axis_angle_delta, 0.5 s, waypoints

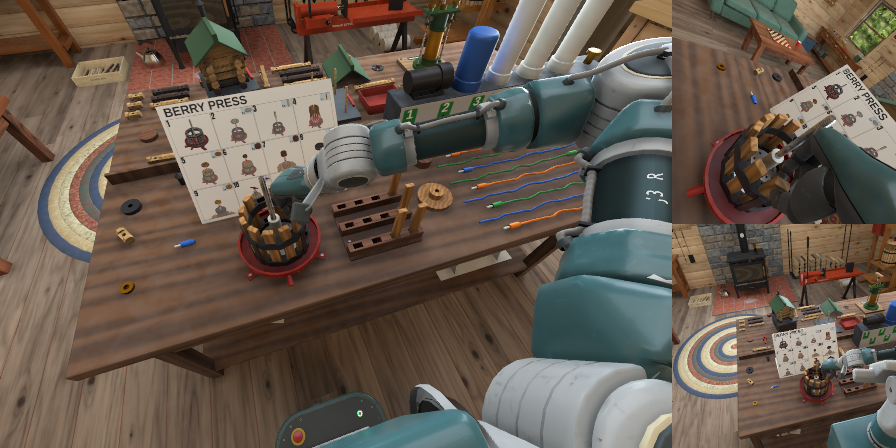R 476 -43 175, 2 2 -100, 72 70 3, 2, tips 15 33 124, 16 56 126, 7 45 63, -10 43 56, -22 42 51. Base. Camera 123 -25 633, 55 -17 -82, -29 -96 0

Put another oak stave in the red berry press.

position: -0.1 0.0 -0.8; rotation: 0.70 -0.70 0.13 0.1; gripper: 1.0; thumb: 0.0 -0.5 0.0; index: -0.1 0.7 0.0; middle: 0.0 0.0 0.2; ring: 0.0 -0.1 0.1; little: 0.1 0.0 0.0
base: 0.0 0.0 0.0
